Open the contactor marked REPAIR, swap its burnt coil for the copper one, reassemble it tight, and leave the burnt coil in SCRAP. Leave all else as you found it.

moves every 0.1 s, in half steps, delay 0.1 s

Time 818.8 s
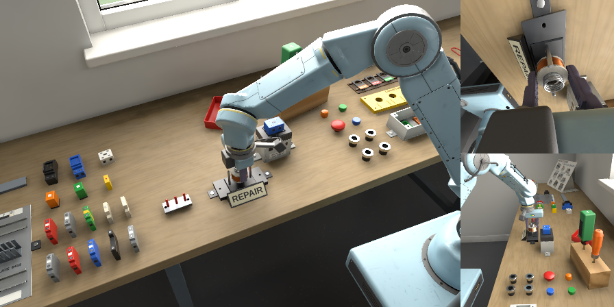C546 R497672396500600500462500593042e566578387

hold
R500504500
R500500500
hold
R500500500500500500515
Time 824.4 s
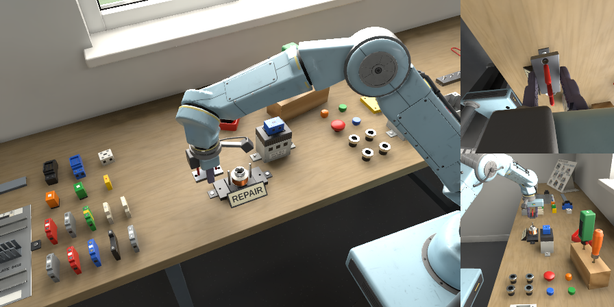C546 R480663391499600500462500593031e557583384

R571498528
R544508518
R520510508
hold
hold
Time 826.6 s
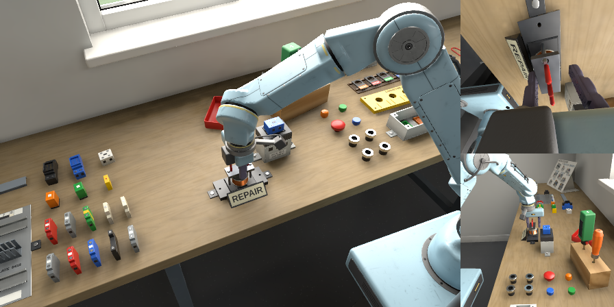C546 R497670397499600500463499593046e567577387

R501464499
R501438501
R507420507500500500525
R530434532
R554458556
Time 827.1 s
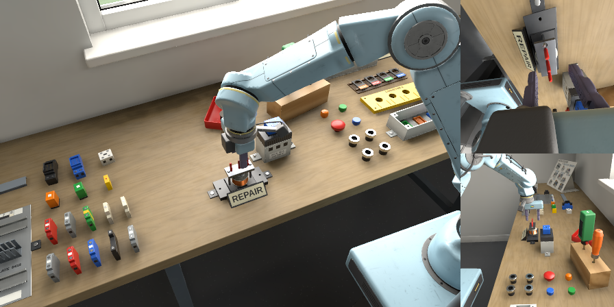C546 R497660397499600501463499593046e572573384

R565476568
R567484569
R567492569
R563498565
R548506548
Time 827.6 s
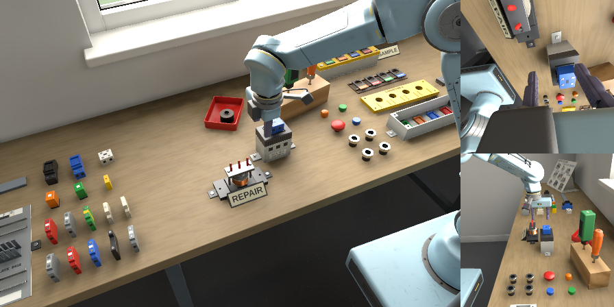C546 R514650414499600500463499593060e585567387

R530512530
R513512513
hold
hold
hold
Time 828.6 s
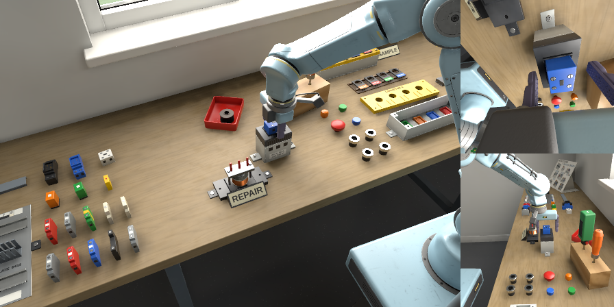C546 R522663422499600500462499593071e586569392

R497540506
R499518504501500499500
hold
R500500500500500500500
R500498500500500500460
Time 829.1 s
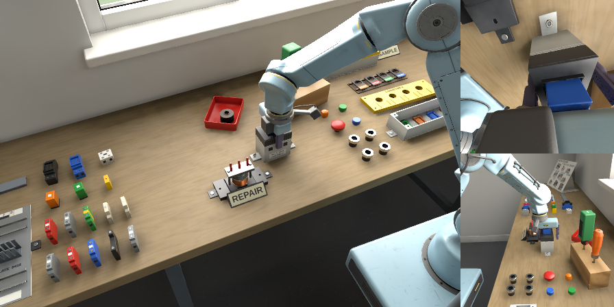C546 R521670423500600501462499592071e583572395

R500500500500500500460
R500500500500500500460
R500500500500500500460
R500500500500500500490
R500500500500500500490
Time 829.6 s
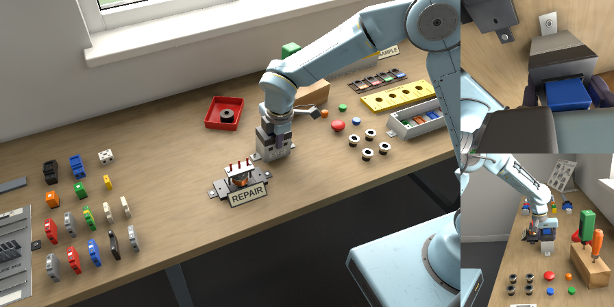C546 R521670423500600501462499592057e583572395

R500500500500500500490
hold
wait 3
R500480500
R500454500
R500420500
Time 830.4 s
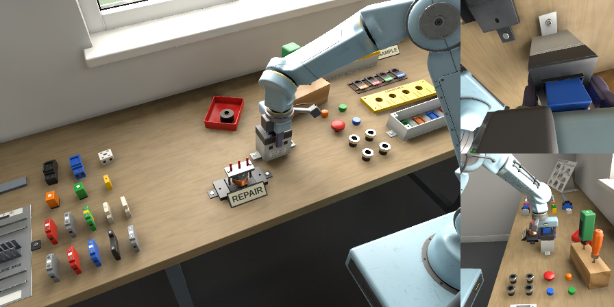C546 R521667423500600500462500592057e583572395

R496400496
R481400479
R464420456
R446452435
R433478420
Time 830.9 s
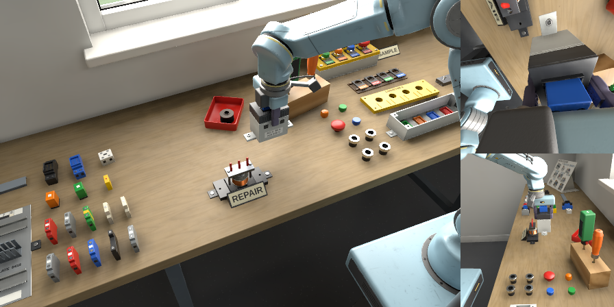C546 R516645416500600501462499593057e587566386

R427496414
R433500417
R447500434
R463500455
R481498479500502500500
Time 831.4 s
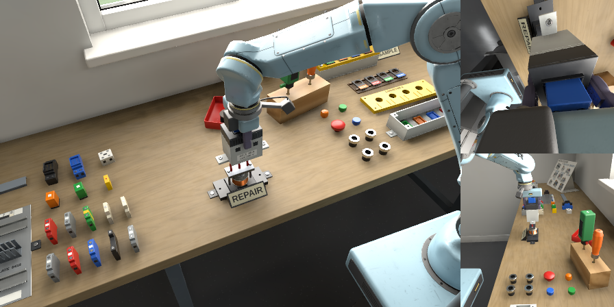C546 R499644396500600501462500592057e577569381

hold
hold
hold
hold
R500516500
R500536500
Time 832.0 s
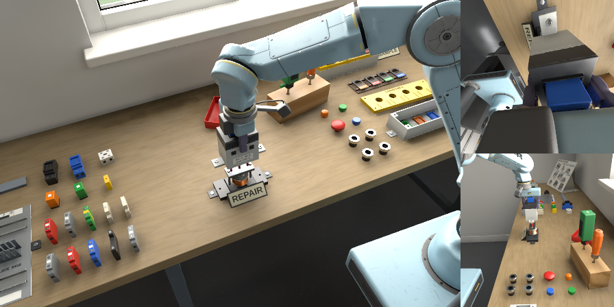C546 R498644394500600500463500593057e575570381

R500558500501500501500
R500568500
R500560500501502501500
R500546500
R500532500
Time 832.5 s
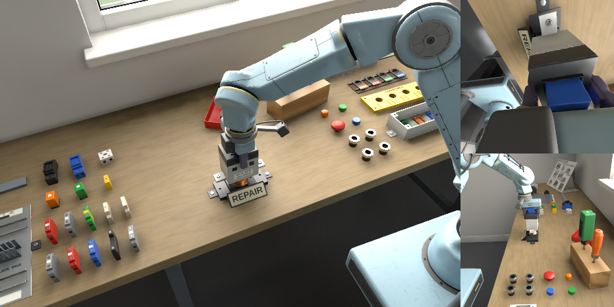C546 R497659394500600501463499593057e571573383

R500528500
R500524500
R500520500
R500512500
R500506500
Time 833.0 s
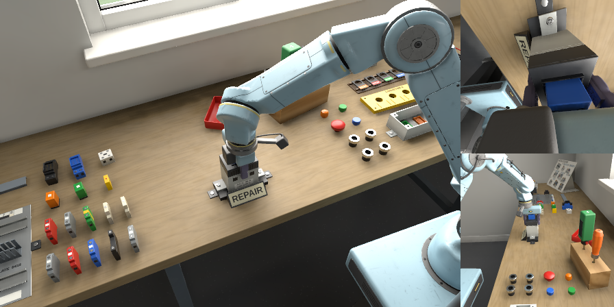C546 R497666394499600501464499593057e569575385

hold
hold
hold
hold
R499502501500500500514
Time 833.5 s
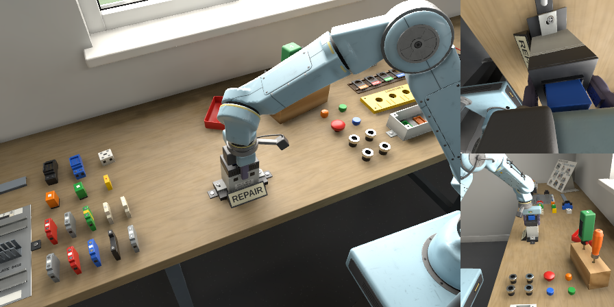C546 R498667394499600501464499593057e568575385

hold
R500500500
R501498499
R501494496
R501480496
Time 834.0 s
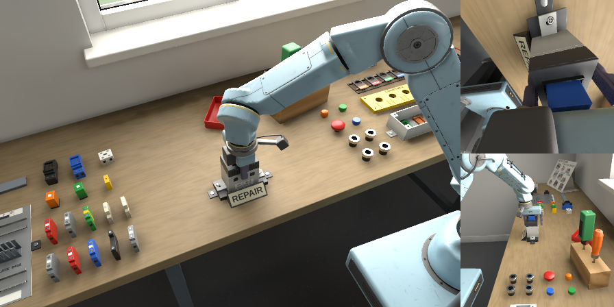C546 R497667394499600501464499593071e568575385

R500464497
R500440500
R500424500
R501434499499498499500
R501460499
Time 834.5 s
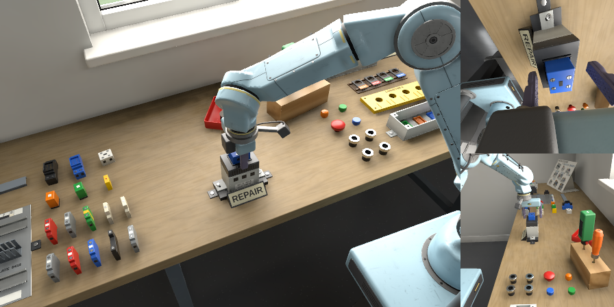C546 R498655393499600501464499593071e573571382

R500484500
R501494499500498500500
hold
hold
hold
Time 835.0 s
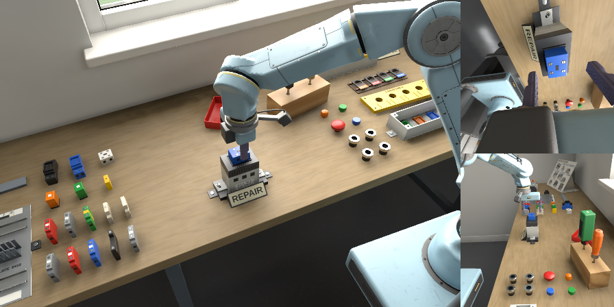C546 R498649393500600501462499593071e574570381

hold
hold
R500492506501512499500
R500482514504528499500
R503478540508544497500
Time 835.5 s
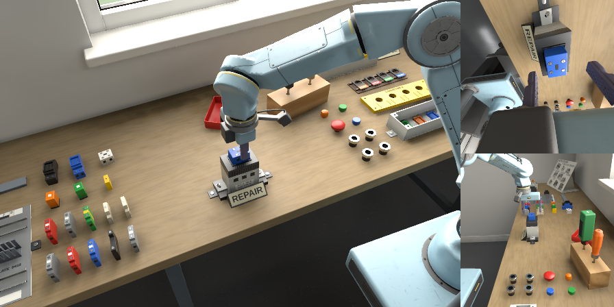C546 R498648394500600501465499594071e574570381

R507484569513556496500
R509498593513562496500
R510508606513562496500
R512514610513560496500
R511516612514562494500
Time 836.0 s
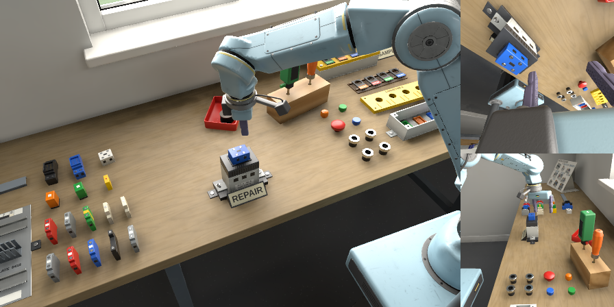C546 R500646413506599510515490598071e571572383

R511518609514562494500
R509518605513558496500
R512522602514558497500
R510526592513558496500
R506524557510546496500
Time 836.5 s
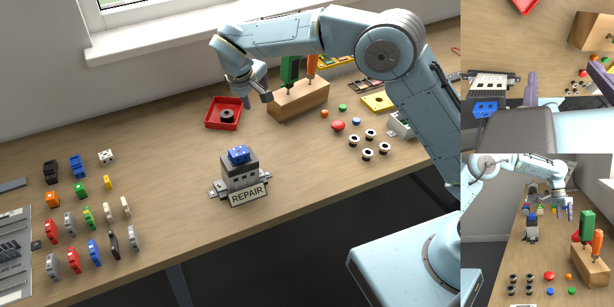C546 R503651443518597515566477572071e562584393

R503518525507532499500
R501508507506516500500
hold
R500502500500500500500
R500500500
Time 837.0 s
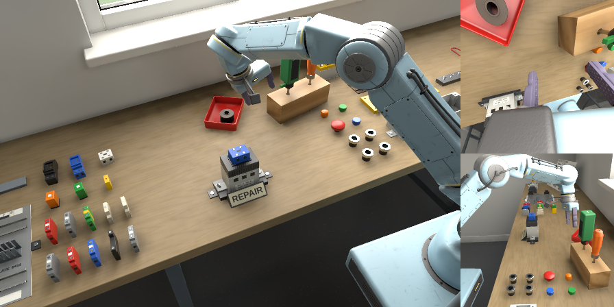C546 R504655451523596516582472551071e558590396

R500502500
R504514507500498500500
R510528516500496500500
R520536525500494500500
R527534530500494500500
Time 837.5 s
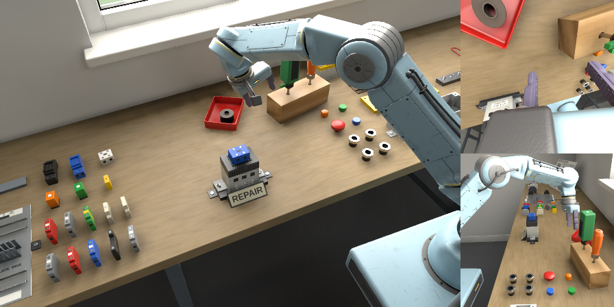C546 R505658452523596516581472552071e558591397

R527522527
R520508517
R516500510
R514500508
R510500507
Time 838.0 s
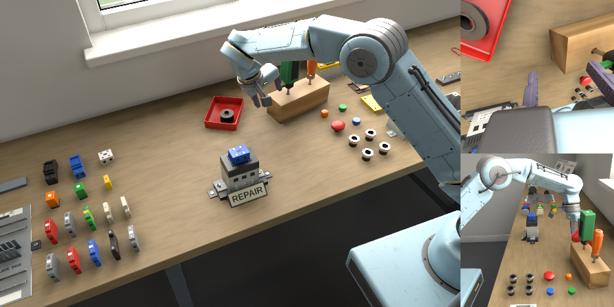C546 R511663458523596516579472554070e561591401

hold
hold
hold
R494480494
R489458492499496501482
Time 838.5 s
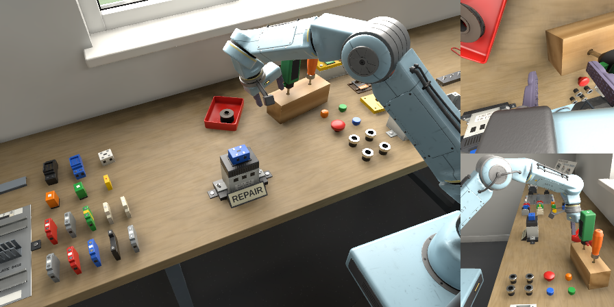C546 R512663459523596516579472554071e561590401

R493440493494474500500
R501432499490450501500
R509424503489438503500
R516424507487436501500
R518430510487436501500
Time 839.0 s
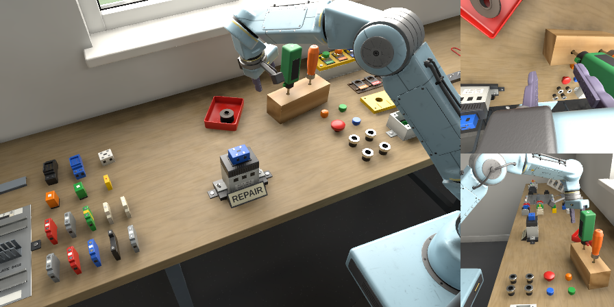C546 R511649458518597516563476574053e567584399

R524434513486436503500
R534442514486436503500
R540452517487434504500
R547460518487434504500
R554466522487436501500
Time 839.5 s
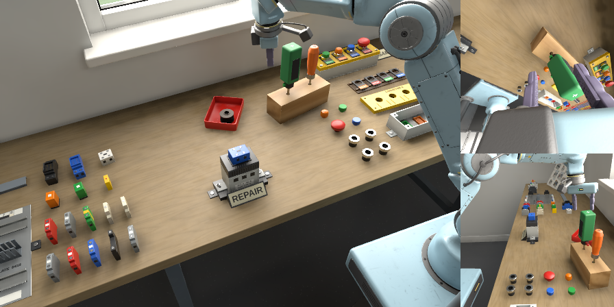C546 R520630461506599511504489599053e578579402

R561476527487436501500
R564482527489438503500
R554488522492452503500
R537492514493466501500
R518496507496482501500
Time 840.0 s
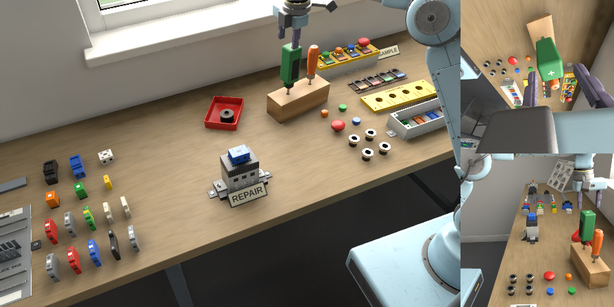C546 R535623468500600502451498587053e590576406

hold
hold
hold
R499516499500502497500
R497534497500504497500
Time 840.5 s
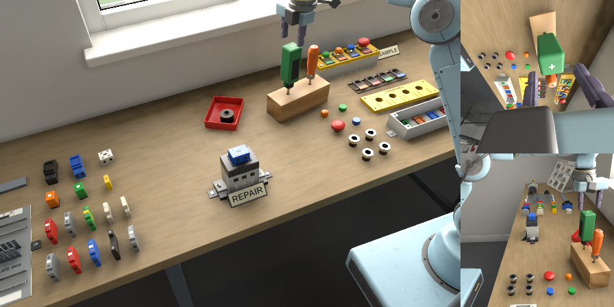C546 R538623469500600500444499583053e591576407

R497550500500504500500e509504508
R499556501
R499550504
R496534504
hold
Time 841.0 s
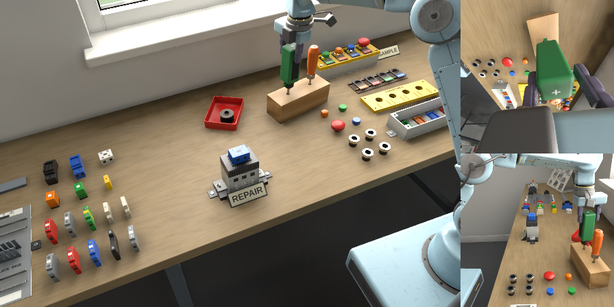C546 R537636469500600500446500584053e592578409

R500504500
hold
R500500500500500500460
R499500501500500500460
R500500500500500500460
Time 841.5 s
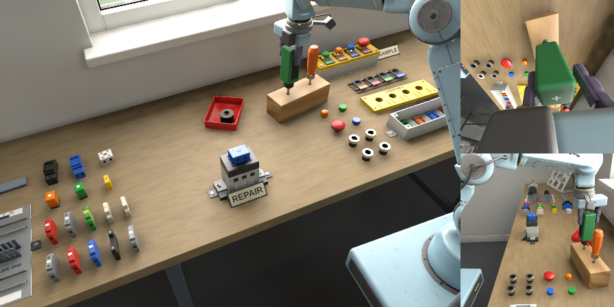C546 R537637469500600500446500584049e592578409

R500500500500500500460
R500500500500500500490
R500500500500500500490
R500500500500500500490
hold
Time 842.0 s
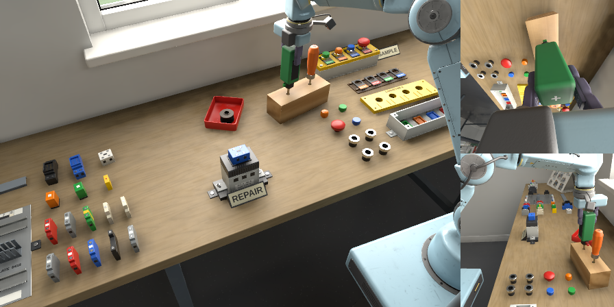C546 R537637469500600500445500584042e592578409

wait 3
R500482500
R500458500
R500426500
R500404500
R500410500500506500500
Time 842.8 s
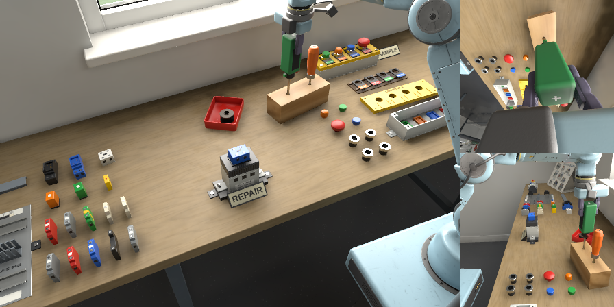C546 R537626469500600500446500584041e591578408

R497432494500514500500
R487460470501524499500
R476482439501532499500
R467502417500534500500
R466516407500536500500
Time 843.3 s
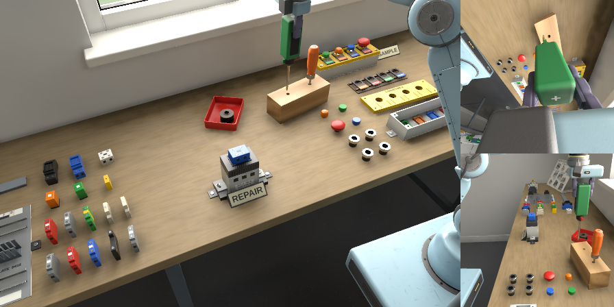C546 R533613460501600500464500593041e589575403

R466520401501538499500
R463520401501540499500
R461520403500540500500
R464518403499538499500
R464518403500538497500
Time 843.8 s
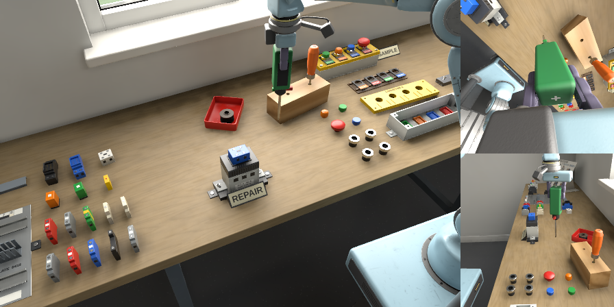C546 R523620434501600500499500600041e589566388

R463518404501538499500
R463520404500536500500
R466518407500536500500
R473514428500530500500
R480508449500520500500
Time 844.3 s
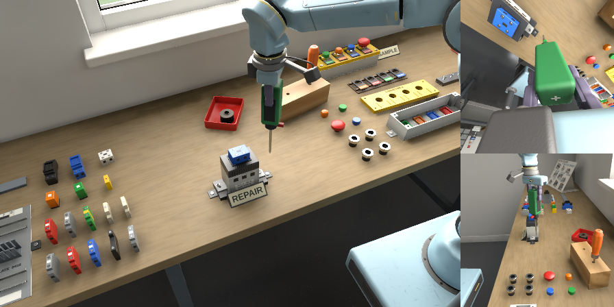C546 R514625410502600499530500595041e587563377

R493502476500510500500
R499500493
hold
hold
R496500499
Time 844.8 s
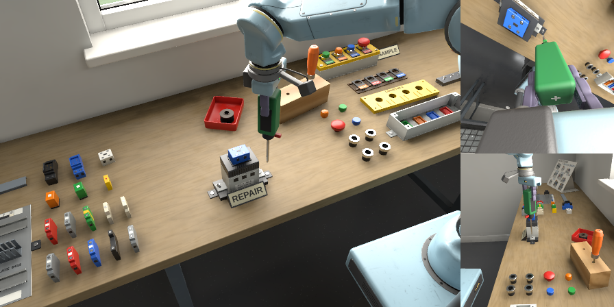C546 R511626403501600499539500592041e586563374

R480510492501500499500
R466522486
R474526489
R491524494
R500518500
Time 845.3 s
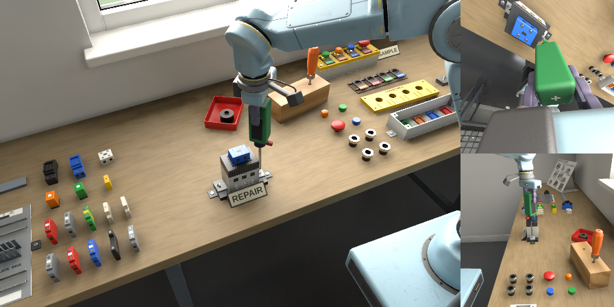C546 R506631401502600499539500592041e582565376

R500514500
R501510499
R501510499
hold
hold
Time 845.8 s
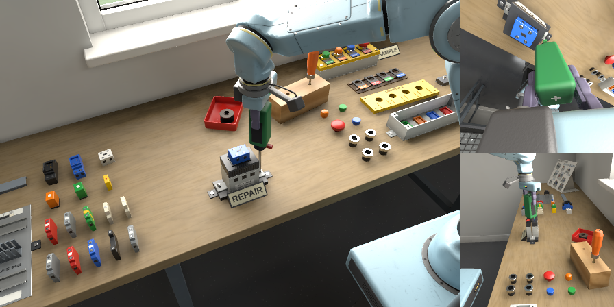C546 R506633401502600500539499592041e581565376

hold
hold
R501508501
hold
hold
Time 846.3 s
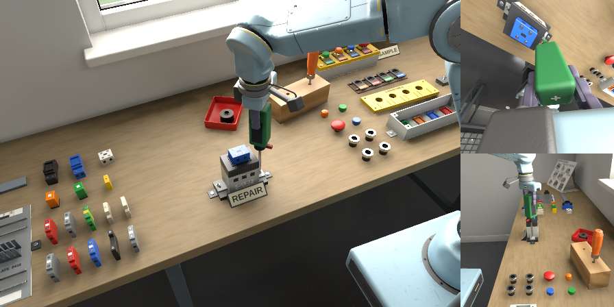C546 R506633401502600500539499592041e581565376

R500508500
hold
hold
R500510500
hold
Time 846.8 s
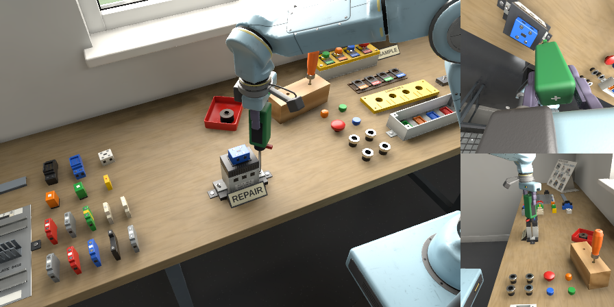C546 R506633401502600500539499592041e581565376

R501508501
hold
hold
R500508500
R500510500
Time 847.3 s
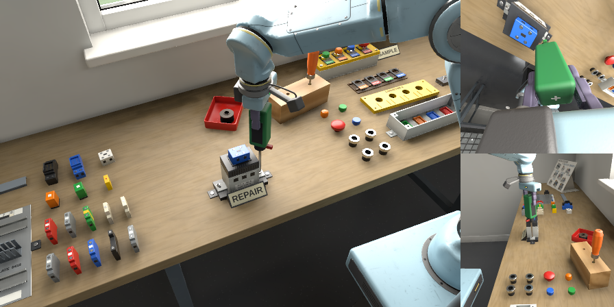C546 R506633401502600500539499592041e581565376

hold
hold
hold
hold
hold
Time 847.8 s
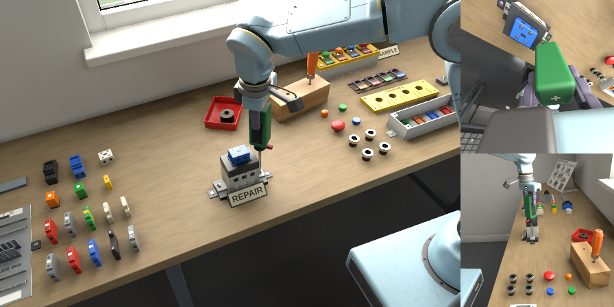C546 R506633401502600500539499592041e581565376

hold
hold
hold
hold
hold
